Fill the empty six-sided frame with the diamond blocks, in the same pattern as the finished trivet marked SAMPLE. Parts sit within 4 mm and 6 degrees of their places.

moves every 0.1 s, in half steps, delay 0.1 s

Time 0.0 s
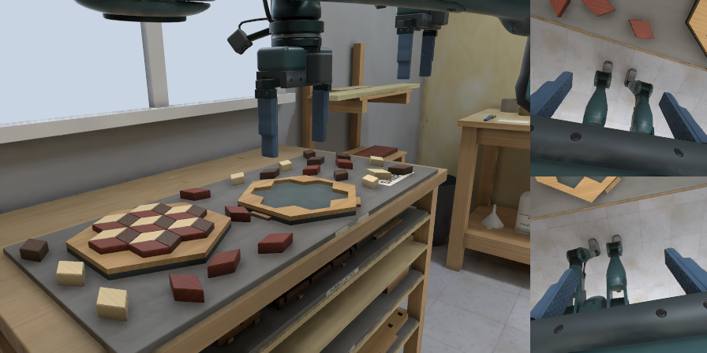C516 R569502433499600500561501579110e638460461 L512524380501600500562500579110e484477310

hold
B504498495
B516494483
B530488467
B542482454
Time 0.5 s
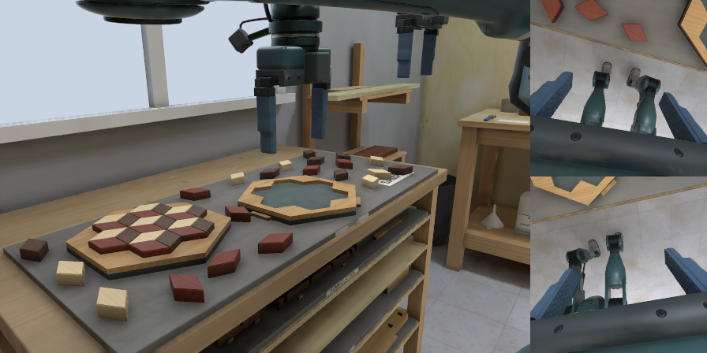C516 R570502439499600500565500576110e641460465 L511524390500600500566500576110e479477322

B548479447
B549479446
B544481451
B534485462
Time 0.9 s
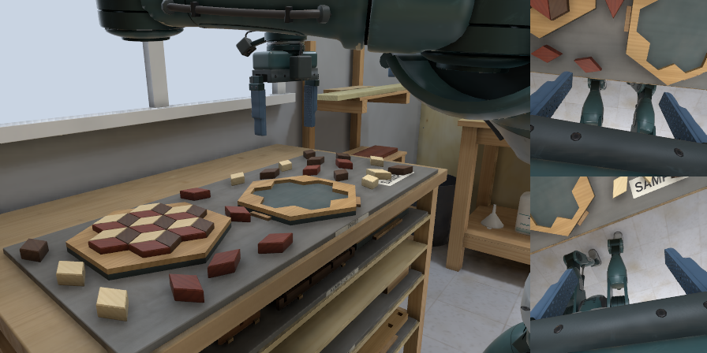C516 R576503462499600500575501566110e649460475 L510524421501600499576500565110e471477353

B520491477
hold
hold
hold
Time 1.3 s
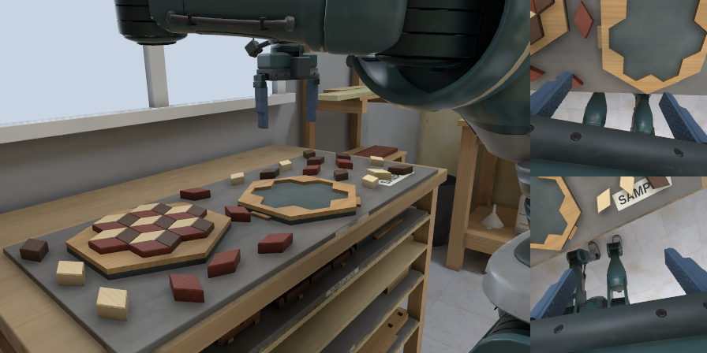C516 R580503471499600500579501561110e655460481 L512524434500600499579500561110e468477374

hold
hold
hold
hold
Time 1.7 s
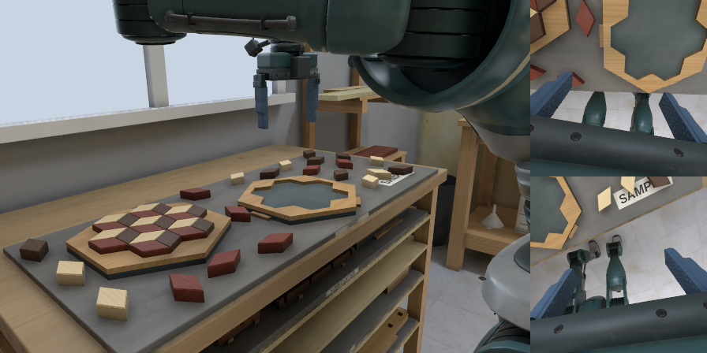C516 R580503471499600500579501561110e655460481 L512524433500600499579500561110e468477373

R495510516501506502460 L485506488500494500460
R490524537503512501460 L465512476500488500460
R485538558503516501460 L444520462500484500460
R480546574504518503460 L429524452500482500460
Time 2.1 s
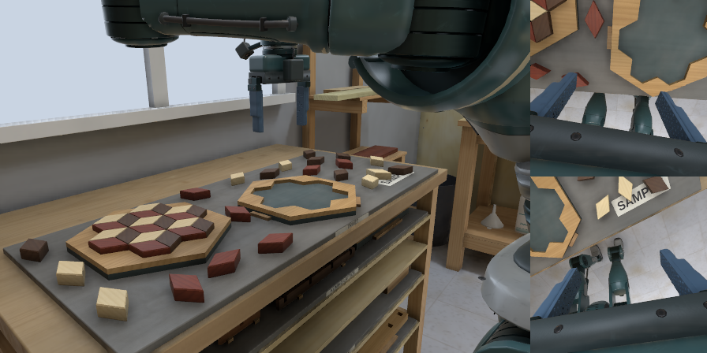C516 R578507478499600501583500555090e654463482 L505526428500600499574500567091e465479365

R479552584505520504461 L421526445500480500460
R479556588505520502500e481516510 L417528442500478500500
R477556589505520502500e476514510 L414530441500478500500
R475556590506522503500e474516511 L416530440500480500500
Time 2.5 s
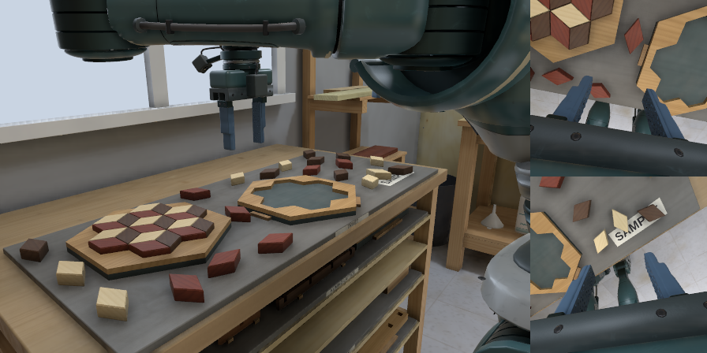C516 R574518494498600504590500544058e652466484 L489532418501600500564500577060e461482350

R477556589506522503500 L416528440500480500500
R478556591507520501500 L416528440498478501500
R476556592507520501500 L414530441499478503500
R475558590506520503500 L414528441501480502500
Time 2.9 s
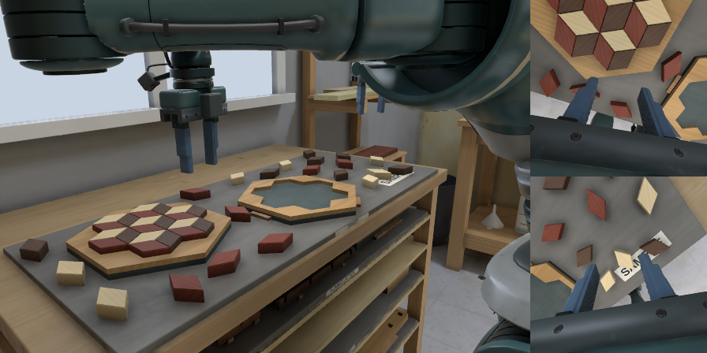C516 R569530514498600508596500529051e644470487 L471538404501600500551500586051e461485332

R475558590506520503500 L416528440500480500500
R477558589507520501500 L416528440500478500500
R476558587507522501500 L414530441500478500500
R478558582507520501500 L414532441500480500500
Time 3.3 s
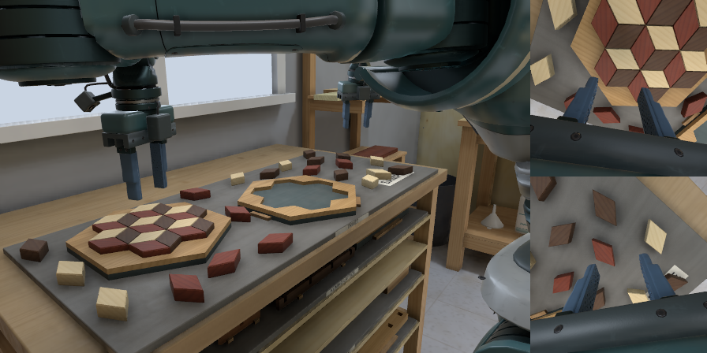C516 R563545536499599513599500511051e628479489 L450545390501600500535499594051e465487316

R482552568507518501500 L420532443498480501500
R483544554505518502500 L426534446499478503500e506498481
R489532535505514502500 L438532456501480502500e504494486
R492522520504508500500 L450528465501482502500e503500494
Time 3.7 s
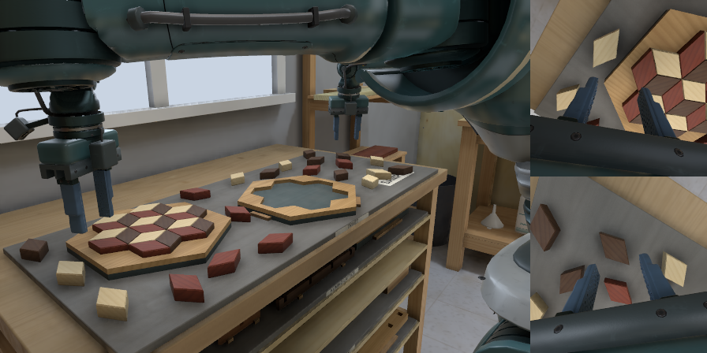C516 R560554547500599516600500500051e617485488 L435552379500600500521500598051e467487312

R498512508 L468522478500488500500
L483516489500492500500
L494508497
hold
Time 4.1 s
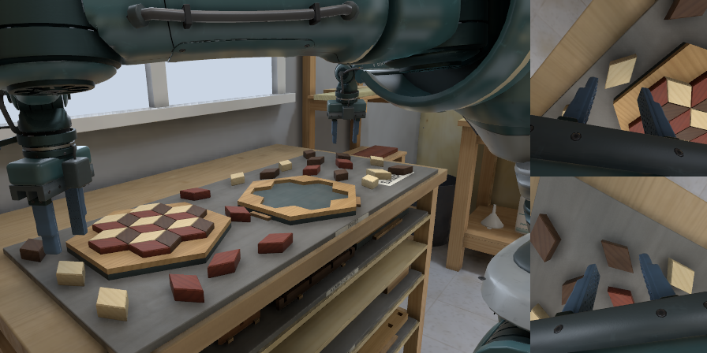C516 R560556548501598517600500497051e613487488 L429556375500600500513500599051e467487312

R498498501 L500500500
hold
hold
L498510501500500500492
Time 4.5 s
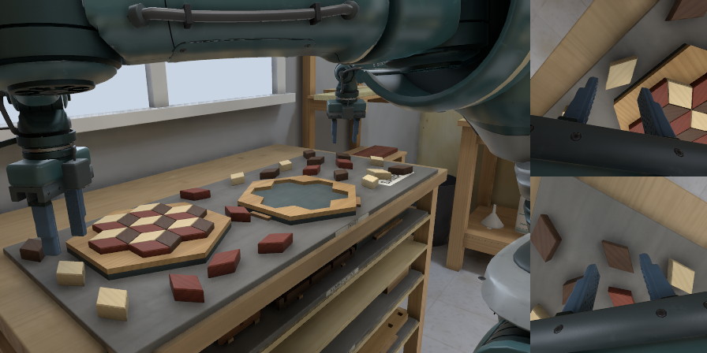C516 R560556549501598518600500497051e613487488 L429556375500600500513500599051e467487312

L496522502
L497532504
L496534502
L498532501
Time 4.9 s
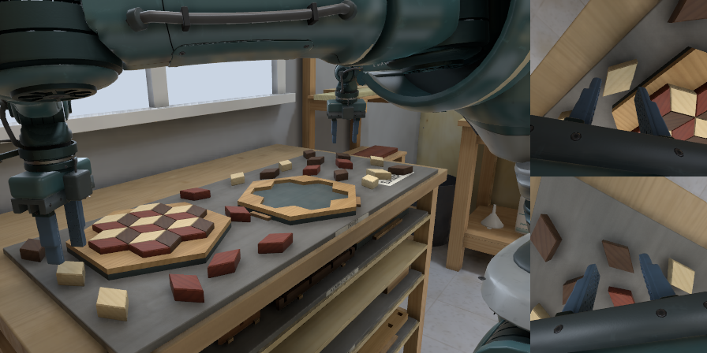C516 R560556549501598518600500497051e613487488 L428562375500600500513500599043e467488313

L500530500
L500522500
L498510501
L500504500
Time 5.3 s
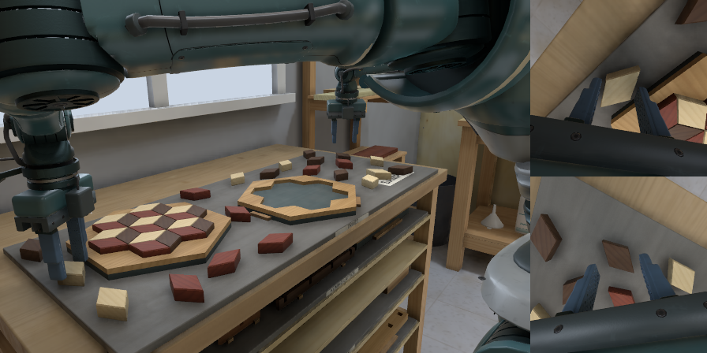C516 R560556548501598518600500497051e613487488 L428567375500600500513500599043e466489314

hold
hold
hold
L500500500500500500460
L500500500500500500460
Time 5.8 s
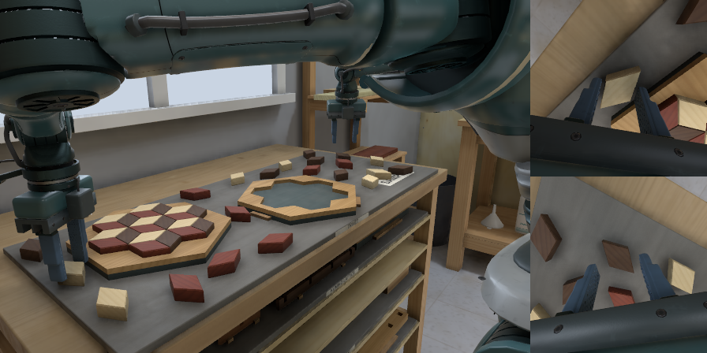C516 R560556548501598518600500497051e613487488 L428567375500600500513500599043e466490315

L500500500500500500460
hold
L500494500
L500482500
